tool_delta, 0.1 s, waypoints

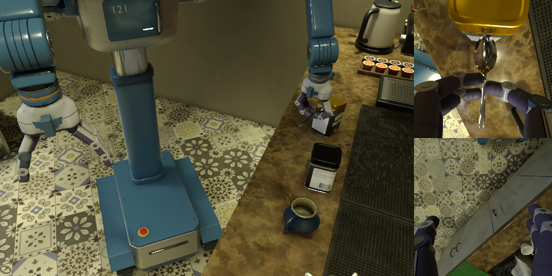R -262 443 466, 0 100 0, 94 0 34, 126, tips 0 -75 146, 12 74 147, -12 74 147. L 333 642 895, 10 99 10, 67 0 -74, 2, tips 0 11 129, 12 -8 131, -12 -8 131. Camera 1547, 0 63 78, 100 0 0

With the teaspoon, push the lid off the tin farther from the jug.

R500500500 L503500495500500499498t500496498i500503498m500503499
